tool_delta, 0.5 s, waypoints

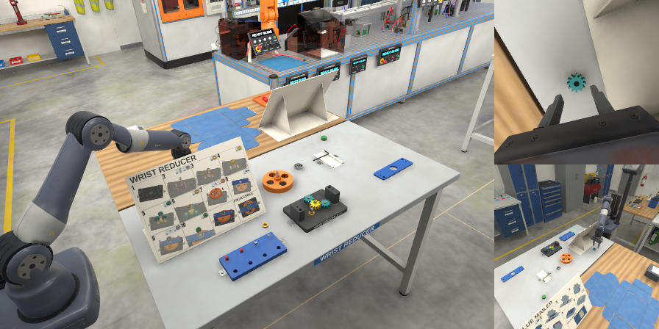R -292 785 1017, 0 100 0, 48 -1 -88, 54. Base. Camera 834, -4 56 83, 100 8 0

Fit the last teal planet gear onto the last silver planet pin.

R509502518499500502500 B500500500
